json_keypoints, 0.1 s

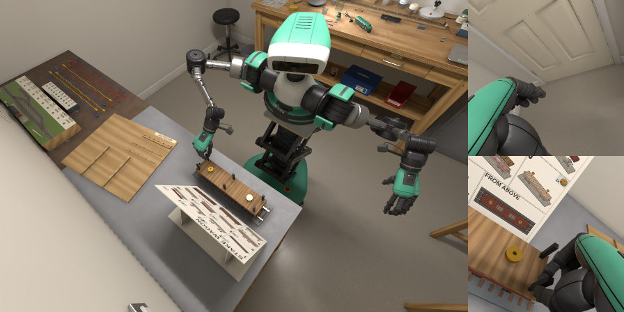R 504 -159 956, 3 2 -100, 100 -3 3, 0, tips 15 37 124, 16 56 125, 7 45 63, -10 43 56, -22 41 51. L 240 539 1029, 0 0 -100, -90 -43 1, 96, tips 15 12 123, 21 -106 124, 4 -106 125, -13 -107 122, -28 -104 102. Base. Camera 824 348 1826, -39 -39 -84, -65 76 -5
{"right": {"points": [500.3, -160.8, 1076.0, 494.3, -158.4, 955.8, 514.3, -159.0, 956.4], "thumb": [15.2, 36.5, 123.8], "index": [16.1, 55.5, 125.3], "middle": [6.7, 45.2, 62.7], "ring": [-10.1, 43.1, 55.7], "little": [-21.7, 41.4, 51.1]}, "left": {"points": [240.2, 539.5, 1149.0, 187.4, 514.1, 1029.3, 292.1, 564.1, 1028.7], "thumb": [15.1, 12.0, 123.1], "index": [21.1, -105.7, 124.2], "middle": [4.0, -106.2, 125.3], "ring": [-12.5, -106.9, 121.5], "little": [-28.1, -104.4, 102.2]}, "base": [0.0, 0.0, 0.000]}

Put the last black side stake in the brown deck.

{"right": {"points": [500.5, -160.7, 1073.7, 494.4, -158.3, 953.5, 514.5, -159.1, 954.1], "thumb": [16.0, 46.4, 120.5], "index": [17.9, 45.5, 121.9], "middle": [6.7, 45.2, 63.3], "ring": [-10.2, 43.5, 55.4], "little": [-21.0, 40.9, 51.4]}, "left": {"points": [240.3, 539.7, 1148.9, 187.5, 514.3, 1029.2, 292.2, 564.3, 1028.6]}, "base": [0.1, -0.2, 0.000]}
